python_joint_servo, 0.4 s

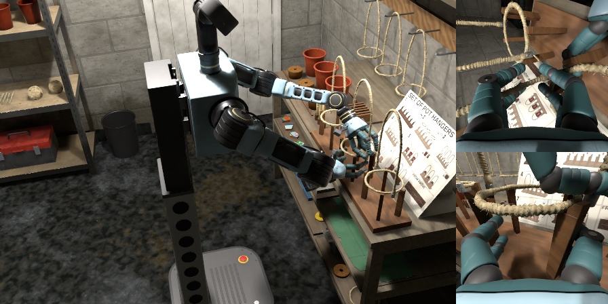R joints 60 18 -123 77 -48 -62 -132, 566 -10 824, 92 39 -9, 39 -92 0, 86, tips 19 -52 131, 19 51 131, -19 51 131, -19 -51 131. L joints 51 15 -60 69 80 -45 -39, 589 -80 909, 27 -76 -59, -20 55 -81, 19, tips 18 18 131, 19 -18 131, -19 -18 131, -19 19 131. Torso joints 721. Base. Camera -124 -1321 1931, 13 80 -59, 98 -21 -7
right.servo_j([1.053, 0.313, -2.147, 1.346, -0.843, -1.090, -2.310])
right.gripper.move(0.086)
right.move_thumb(0.019, -0.052, 0.131)
right.move_index(0.019, 0.051, 0.131)
right.move_middle(-0.019, 0.051, 0.131)
right.move_ring(-0.019, -0.051, 0.131)
left.servo_j([0.897, 0.259, -1.045, 1.208, 1.398, -0.779, -0.688])
left.gripper.move(0.019)
left.move_thumb(0.018, 0.018, 0.131)
left.move_index(0.019, -0.018, 0.131)
left.move_middle(-0.019, -0.018, 0.131)
left.move_ring(-0.019, 0.019, 0.131)
torso.move(0.721)
base.move(0.000, 0.000, 0.000)

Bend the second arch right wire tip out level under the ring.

right.servo_j([1.050, 0.310, -2.141, 1.340, -0.832, -1.094, -2.316])
right.gripper.move(0.098)
right.move_thumb(0.019, -0.058, 0.131)
right.move_index(0.019, 0.058, 0.131)
right.move_middle(-0.019, 0.058, 0.131)
right.move_ring(-0.019, -0.058, 0.131)
left.servo_j([0.886, 0.254, -1.043, 1.191, 1.405, -0.771, -0.713])
left.gripper.move(0.020)
left.move_ring(-0.019, 0.018, 0.131)
